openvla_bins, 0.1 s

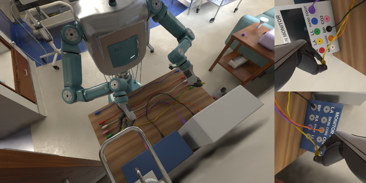R -72 189 620, -40 91 15, 86 42 -28, 3, tips 15 34 124, 16 59 126, 6 45 63. L 369 -49 743, 84 26 48, -3 -86 51, 3, tips 15 -33 124, 16 -59 126, 6 -45 63. Base. Camera 1582, -3 -50 -86

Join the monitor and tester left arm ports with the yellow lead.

138 125 127 127 121 115 0 128 128 128 128 128 128 128 128 128 127 131 124 128 136 141 2 128 128 128 128 128 128 128 128 128 128 128 128
